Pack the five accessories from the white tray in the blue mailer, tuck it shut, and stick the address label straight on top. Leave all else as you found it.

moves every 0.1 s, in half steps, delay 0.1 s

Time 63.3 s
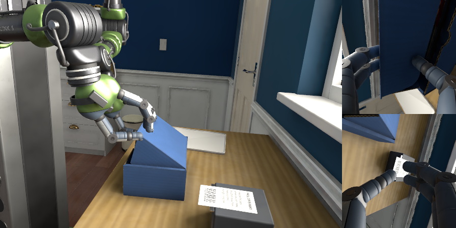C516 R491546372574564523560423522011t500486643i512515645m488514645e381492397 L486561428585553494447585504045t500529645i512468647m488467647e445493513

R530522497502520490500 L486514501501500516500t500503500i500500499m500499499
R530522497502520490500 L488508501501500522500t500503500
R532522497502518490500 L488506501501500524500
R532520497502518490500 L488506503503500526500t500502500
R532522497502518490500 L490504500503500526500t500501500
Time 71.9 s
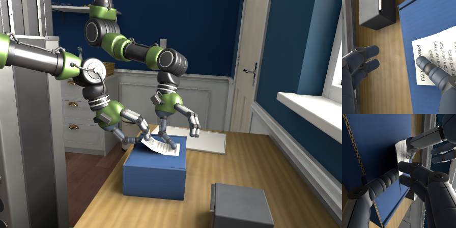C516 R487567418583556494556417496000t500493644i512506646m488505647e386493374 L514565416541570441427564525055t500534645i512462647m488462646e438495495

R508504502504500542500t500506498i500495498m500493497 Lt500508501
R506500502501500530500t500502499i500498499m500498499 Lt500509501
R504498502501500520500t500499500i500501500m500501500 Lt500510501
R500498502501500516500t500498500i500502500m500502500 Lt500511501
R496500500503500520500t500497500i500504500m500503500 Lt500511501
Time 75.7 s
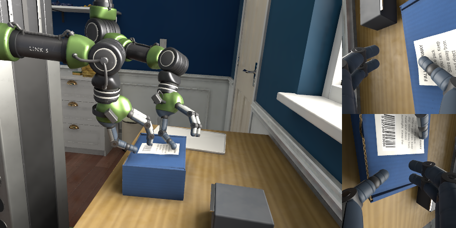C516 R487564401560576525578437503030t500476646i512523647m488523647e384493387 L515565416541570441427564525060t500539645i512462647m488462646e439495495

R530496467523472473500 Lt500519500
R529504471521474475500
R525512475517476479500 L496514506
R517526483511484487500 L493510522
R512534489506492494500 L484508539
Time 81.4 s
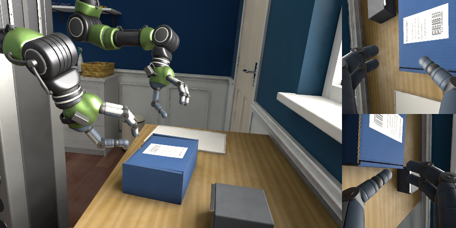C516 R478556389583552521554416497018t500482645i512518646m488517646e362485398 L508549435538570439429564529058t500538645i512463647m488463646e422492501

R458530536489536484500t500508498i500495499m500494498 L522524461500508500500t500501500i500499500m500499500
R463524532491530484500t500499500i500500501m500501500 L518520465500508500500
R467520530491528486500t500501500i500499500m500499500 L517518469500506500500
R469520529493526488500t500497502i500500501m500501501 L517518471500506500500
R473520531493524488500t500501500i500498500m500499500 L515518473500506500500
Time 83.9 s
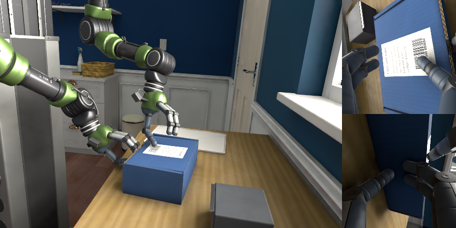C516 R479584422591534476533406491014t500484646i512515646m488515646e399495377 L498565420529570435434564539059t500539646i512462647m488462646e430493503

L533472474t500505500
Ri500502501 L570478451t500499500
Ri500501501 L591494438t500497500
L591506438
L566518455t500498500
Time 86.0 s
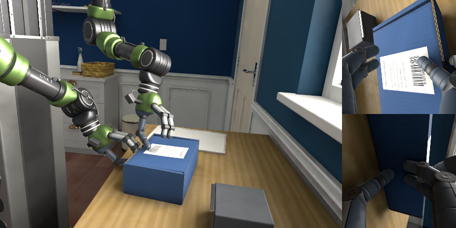C516 R479584422591534476533406491014t500484646i512515647m488515646e399495377 L496565413529570435434564539058t500538645i512462647m488462646e433494503

R470498493i500501500 L494466502
R451494478t500491500i500509500m500509501 L501442516t500515500i500492500m500492501
R440486457t500483500i500517500m500517501 L512424538t500507500m500492500
R439480435t500484500i500516500m500516500 L521426567t500501500m500494500
R446472420 L530438589t500496500
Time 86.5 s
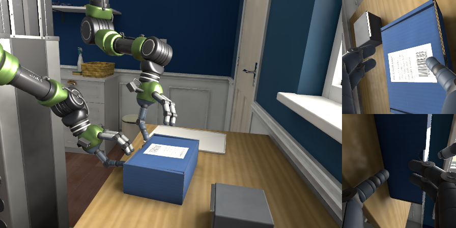C516 R469582415591534476533406491045t500468646i512530647m488530647e395493367 L498553420529570434434564539077t500549646i512455647m488455647e429493505

R454468412 L535452603
R460466412 L537460608
R464472420 L533468599
R473476437 L528474581
R482484459 L519482555
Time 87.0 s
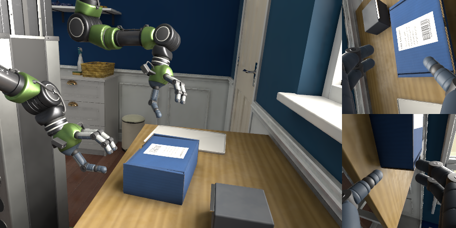C516 R461576398591534476533406491050t500466646i512533647m488533647e387487351 L505545440529570434434564539075t500547646i512455647m488455647e420491500

R491492478
hold
hold
L500500502
hold
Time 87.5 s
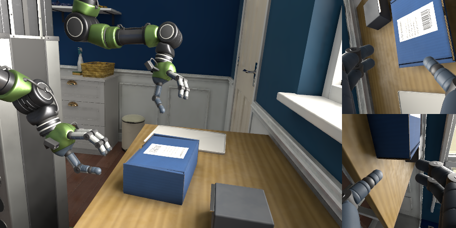C516 R461575396591534476533406491050t500466646i512533647m488533647e386485348 L506545442529570435434564539075t500547646i512455647m488455647e419491498

hold
hold
hold
hold
hold
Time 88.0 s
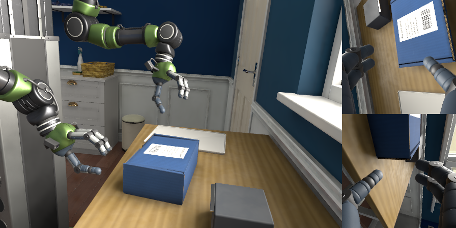C516 R461575396591534476533406491050t500466646i512533647m488533647e386485348 L506545442529570435434564539075t500547646i512455647m488455647e419491498

done
